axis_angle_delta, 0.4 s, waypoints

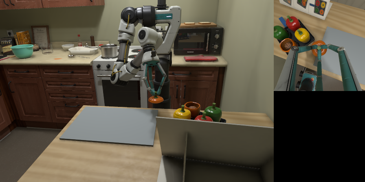R 494 -63 149, 53 12 -84, -21 -94 -27, 9, tips 0 -13 199, 8 5 199, -9 5 199. Base. Camera 1356 -89 544, -91 -7 -40, -5 100 -4

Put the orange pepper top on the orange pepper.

position: -1.1 15.2 0.8; rotation: 0.04 0.00 1.00 15.1; gripper: 0.0; thumb: 0.0 0.9 -0.3; index: -1.1 -0.9 -0.5; middle: 1.1 -0.7 -0.5
